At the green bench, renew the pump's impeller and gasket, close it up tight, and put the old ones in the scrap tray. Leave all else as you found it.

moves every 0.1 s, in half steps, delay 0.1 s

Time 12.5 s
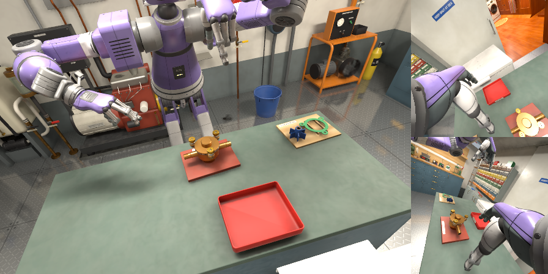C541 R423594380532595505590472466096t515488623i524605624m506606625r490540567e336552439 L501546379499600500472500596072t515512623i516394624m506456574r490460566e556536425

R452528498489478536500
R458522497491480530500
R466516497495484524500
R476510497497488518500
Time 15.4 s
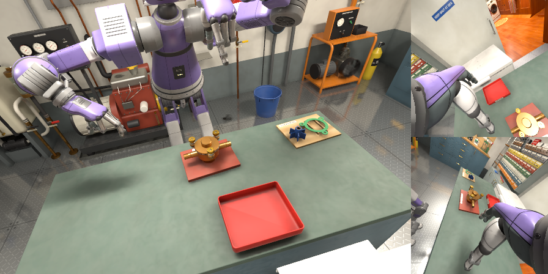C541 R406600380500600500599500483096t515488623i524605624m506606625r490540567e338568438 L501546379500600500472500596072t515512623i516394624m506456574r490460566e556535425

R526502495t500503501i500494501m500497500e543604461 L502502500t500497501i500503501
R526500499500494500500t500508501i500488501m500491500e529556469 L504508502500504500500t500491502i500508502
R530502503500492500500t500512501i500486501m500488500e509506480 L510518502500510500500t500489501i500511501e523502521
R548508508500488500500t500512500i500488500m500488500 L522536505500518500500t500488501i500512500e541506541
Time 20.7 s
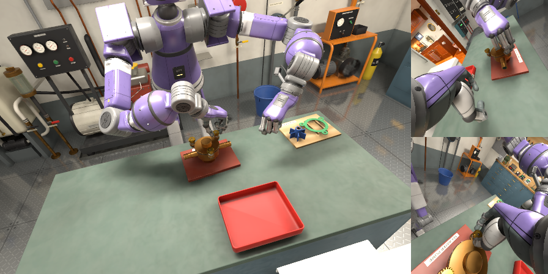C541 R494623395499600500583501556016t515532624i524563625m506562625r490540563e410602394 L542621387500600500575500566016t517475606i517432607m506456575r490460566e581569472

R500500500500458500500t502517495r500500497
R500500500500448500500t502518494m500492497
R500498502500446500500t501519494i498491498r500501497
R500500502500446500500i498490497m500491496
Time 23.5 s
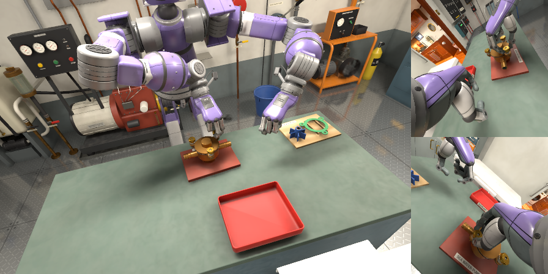C541 R494623395499600500553501415015t516531624i524562625m506561624r489543556e423546378 L542621387500600500575500566016t517475606i517432607m506456575r490460566e581569472

R500500500502396498500
R500500500502434498500
hold
hold
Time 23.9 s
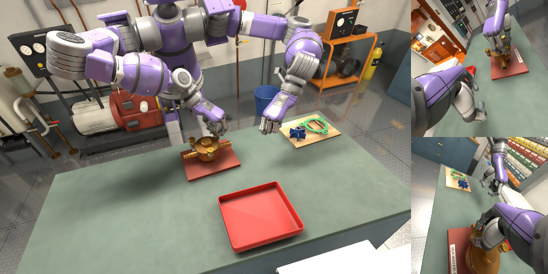C541 R494623395499600500595501468015t516532624i525562625m506562624r489543556e410537378 L542621387500600500575500566016t517475606i517432607m506456575r490460566e581569472

R500500500502500498500
hold
hold
Rt500516495i498492498m500494498
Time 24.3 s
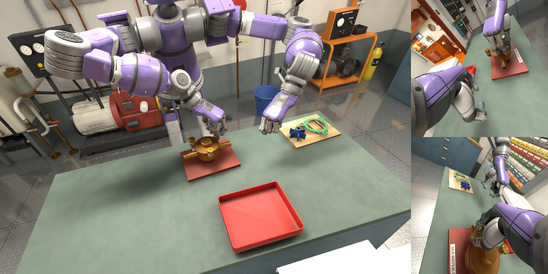C541 R494623395500600500595501468015t516532624i525563625m506562625r489543556e410537378 L542621387500600500575500566016t517475606i517432607m506456575r490460566e581569472

Rt500505498i499497499m500498499
Rt500499500i500501500m500501500
R500500502500506500500t500499500i500501500m500501500
R500500502500546500500t500499500i500502500m500502500e518522495
R500500502500588500500t500498500i500502500m500502500
R502500500500608500500t500495500i500504500m500505500r500499501
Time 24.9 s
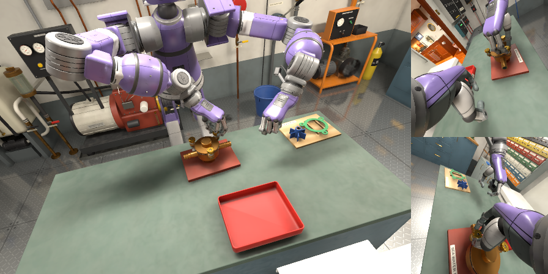C541 R494623395499600501585501448020t516529624i525565626m506564625r489543556e414542377 L542621387500600500575500566016t517475606i517432607m506456575r490460566e581569472

R502498500498614500500t499495500i499504500r500499505
R502500500498614500500t499497500i499502500r501498506e600538513
R502500500498616500500r501498506
R500500500500616500500r501499505e593528527
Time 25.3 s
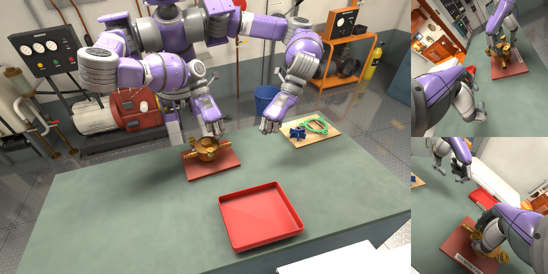C541 R494623395500600501531501405029t515525624i524569626m506569625r489541560e428549378 L542621387500600500575500566016t517475606i517432607m506456575r490460566e581569472

R500500502500614502500e581516527
R502498502498614502500r500500502e561550526
R502500502498614502500e545554522
R498502500500614500500r500500501e539524521
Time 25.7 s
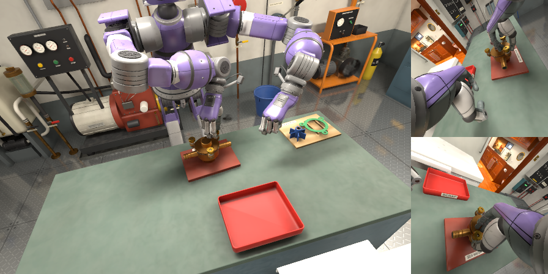C541 R494623396501600501441501420029t515525624i524569626m506569625r490540565e446559384 L542621387500600500575500566016t517475606i517432607m506456575r490460566e581569472

R500500500500612500500e529500515
R500500500500612500500
R500500500500612500500e504518504
R500500498500612500500
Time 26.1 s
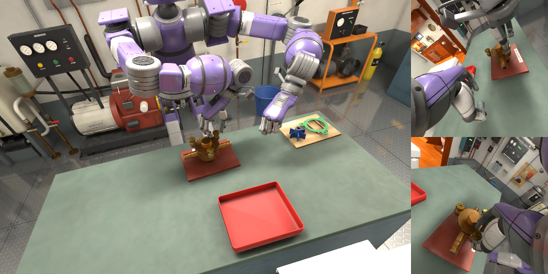C541 R494623396501600500402501480029t515525624i524569626m506569625r490540566e450561386 L542621387500600500575500566016t517475606i517432607m506456575r490460566e581569472

R500500500500612500500
R498500500500612500500
R498500500500612500500e451502478
R500500498500610500500
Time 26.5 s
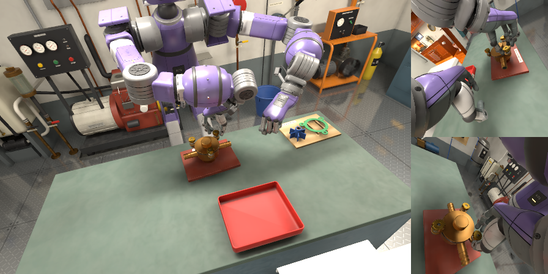C541 R494623396500600500419500559029t515525624i524569626m506569625r490540566e446565385 L542621387500600500575500566016t517475606i517432607m506456575r490460566e581569472

R500500498500614500500
R500502500500614500500 L500500500
R498500500500612500500
R498500500500614498500e391498484
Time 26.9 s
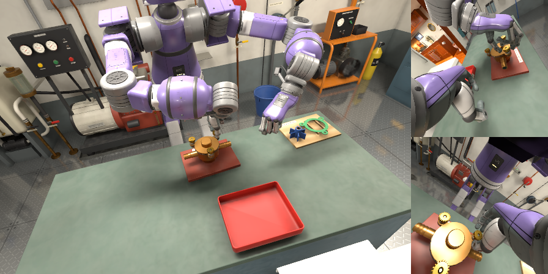C541 R494623395499600500498500600029t515525624i524569626m506569625r490540566e425567379 L542621387500600500575500566016t517475606i517432607m506456575r490460566e581569472

R498500502498612498500
R500500502498610500500
R500500502500604498500
R500500502502568496500
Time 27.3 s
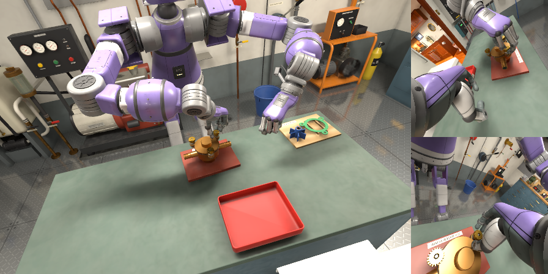C541 R494623395498600499564502576029t515525624i524569626m506569625r490540566e410565378 L542621387500600500575500566016t517475606i517432607m506456575r490460566e581569472

R498498502502526496500
R500500502500504500500
hold
hold
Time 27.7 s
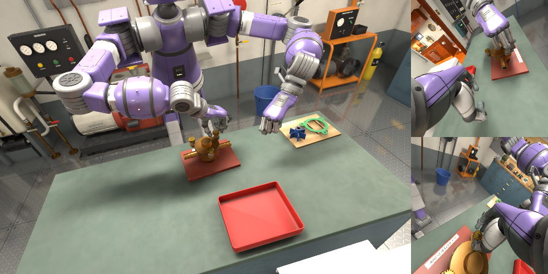C541 R494623395500600501585500553029t515525624i524569626m506569625r490540566e403563378 L542621387500600500575500566016t517475606i517432607m506456575r490460566e581569472

Rt500502500i500497500m500498500
Rt500505500i500494500m500496500
R500500500500498500500m500496500
Rt500504500i500494500m500496500
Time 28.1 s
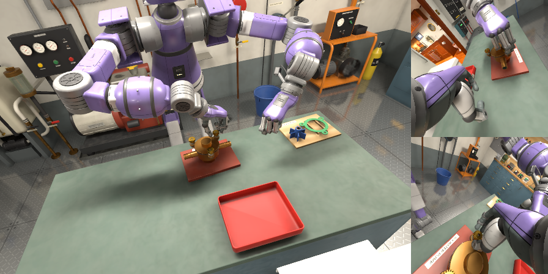C541 R494623396499600500585500553023t515528624i524565626m506566625r490540566e403563378 L542621387500600500575500566016t517475606i517432607m506456575r490460566e581569472

Rt500504500i500494500m500496500
R500500500498498500500t500499500i500494500m500495500
Rt500505499i499497499m500498499
R500502498500492500500t501513496i498495497m500495497r500500498
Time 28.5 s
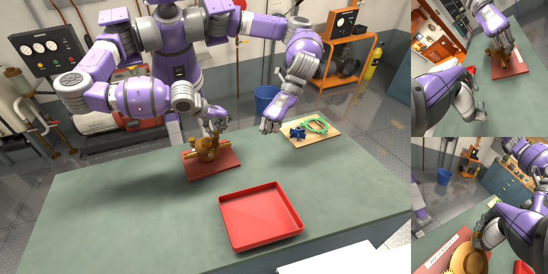C541 R494623396500600500584501555018t515528625i524560626m506563626r490540566e403562378 L542621387500600500575500566016t517475606i517432607m506456575r490460566e581569472

R498502498500456500500t502522493i498492496m500492496r500500497
R500500498500416500500t502521493i498490496
R500500498500392500500i498488496m499490496r500500497
R500500500500388500500r500500497
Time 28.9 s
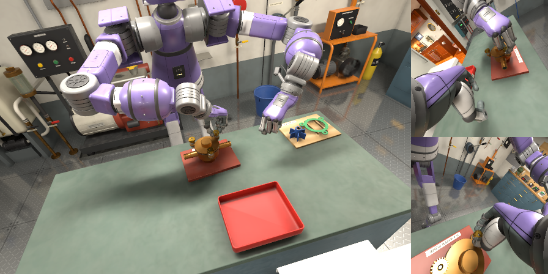C541 R494623395499600499563501578015t516532624i524561625m507564625r490540563e409565378 L542621387500600500575500566016t517475606i517432607m506456575r490460566e581569472

R502500500500388500500t500519493
R502500500500386500500r500500497
R502500500498386502500
R500500500498386502500r500501497
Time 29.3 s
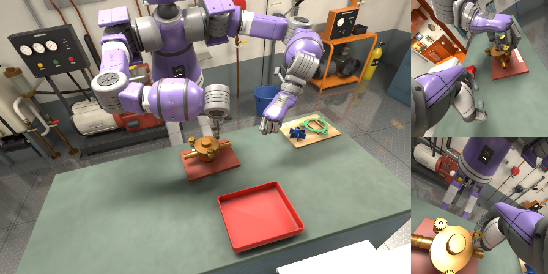C541 R494623395501600500487500599015t516531624i523560625m506563625r490540560e430566380 L542621387500600500575500566016t517475606i517432607m506456575r490460566e581569471

R500500502498388500500e577472523
R500500502498384500500
R500500502498386500500t499520493i499490497m500492497r499501499
R500500502498388500500
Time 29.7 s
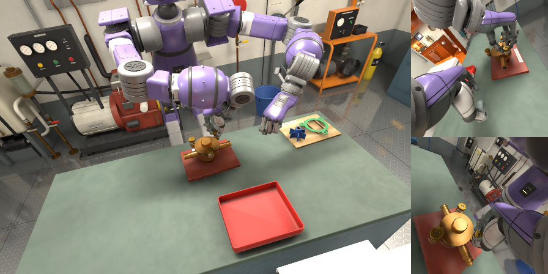C541 R494623395501600500417501556015t516531624i523560625m506562624r490541557e446561384 L542621387500600500575500566016t517475606i517432607m506456575r490460566e581569471

R500500502498386500500e516494507
R500500502498386500500r500501499e504500502
R498500502500388500500e490498494
R498500500500386500500e478502489
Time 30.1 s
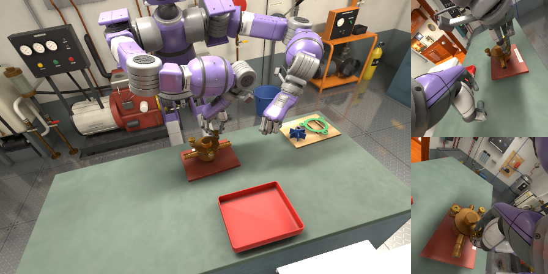C541 R494623395501600500402501478015t517531624i524560625m506562625r489542557e450559386 L542621387500600500575500566016t517475606i517432607m506456575r490460566e581569472

R498500500498386500500e461510481
R498500502498388498500e451502478
R498500500500386498500t498520493
R496500500500386500500
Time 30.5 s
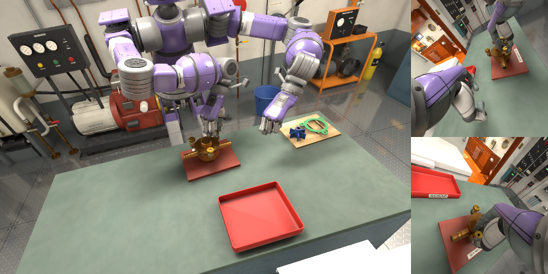C541 R495623395500600500450500414015t517531624i524560625m506562625r490543556e444559383 L542621387500600500575500566016t517475606i517432607m506456575r490460566e581569472

R496500500500386500500
R496500500500386498500
R496500500500388498500
R496502500502386500500
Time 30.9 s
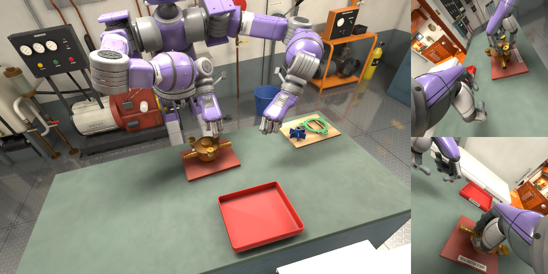C541 R495623395500600500530500404015t516531624i524560625m506562625r490543556e429550378 L542621387500600500575500566016t517475606i517432607m506456575r490460566e581569472

R496502500502386500500
R496500500502392498500t497520493e426456505
R496500498502428496500
R498500498500470498500
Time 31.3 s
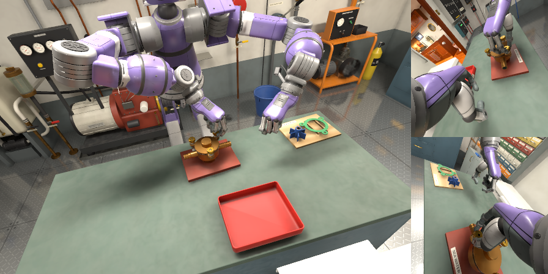C541 R495623396499600500590501456015t516531624i524560625m506562625r490543556e411541377 L542621387500600500575500566016t517475606i517432607m506456575r490460566e581569472

hold
hold
R498500498502500498500t498516495i498492497m500493497
R498500498502498500500t499506498i499497499m500497499
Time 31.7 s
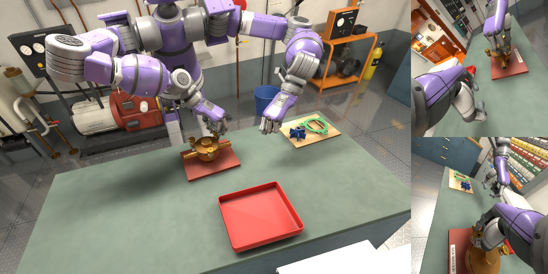C541 R494623396499600500595500468015t515531624i524560626m506563625r490543556e409540378 L542621387500600500575500566016t517475606i517432607m506456575r490460566e581569472

Rt500499500i500501500m500501500
R498500498500508500500i500501500m500501500
R498500498500548500500t499498500i500501500m500502500
R498500500502588498500t499498500i500502500m500502500e542540495
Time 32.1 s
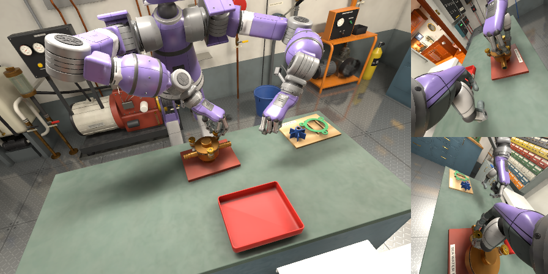C541 R494623395499600500593501463019t516529624i525563626m506564625r490543556e410542377 L542621387500600500575500566016t517475606i517432607m506456575r490460566e581569472

R500500500500608498500t500495500i500504499m500505500r500500501
R500500500498614500500t500497500i499506499m500503500r500499505
R500498500498616500500m500502500r500497506
R500500500498612500500i499503500r500498507
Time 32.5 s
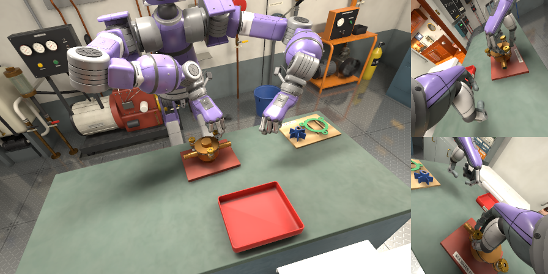C541 R494623395500600501549501413027t515525624i524567625m506568625r490542557e422549377 L542621387500600500575500566016t517475606i517432607m506456575r490460566e581569471

R500500502500610502500r500499505e587526523
R500500502500614502500i500499500r500500504e587506529
R502500500498614502500e563534526
R500500500498612500500e547540522
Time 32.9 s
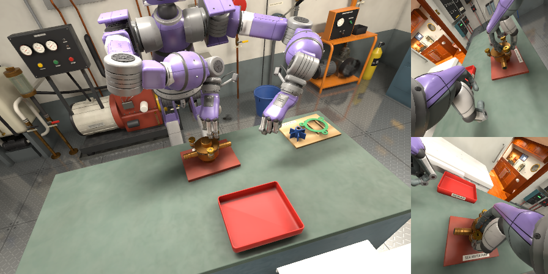C541 R494623395501600500458501409028t515525624i524569625m506568625r490540565e444557383 L542621387500600500575500566016t517475606i517432607m506456575r490460566e581569472

R498502500500612500500e537516519
R500500500500614500500e533500517
R502500500500612500500e518504511
R500500500500612500500
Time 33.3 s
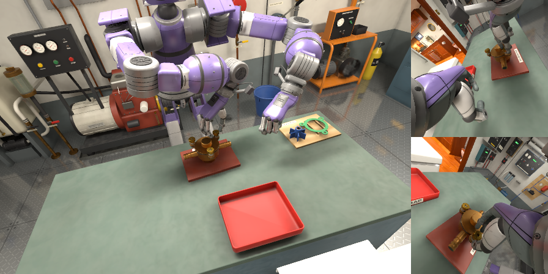C541 R494623395501600500409501459028t515525624i524569625m506568625r490540566e449559386 L542620387500600500575500566016t517475606i517432607m506456575r490460566e581569472

R498500498500612500500e492516496
R498500498500612500500
R500500498500614500500e465510483
R500500500500612500500e451496478
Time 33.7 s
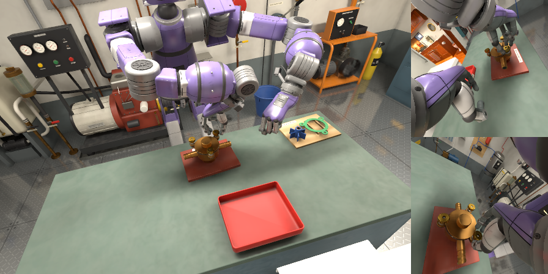C541 R494623395500600500408500540028t515525624i524569625m506568625r490540566e448563386 L542621387500600500575500566016t517475606i517432607m506456575r490460566e581569472

R500500500500612500500
R500500500500612500500
R498502500500612498500
R498500500498612498500
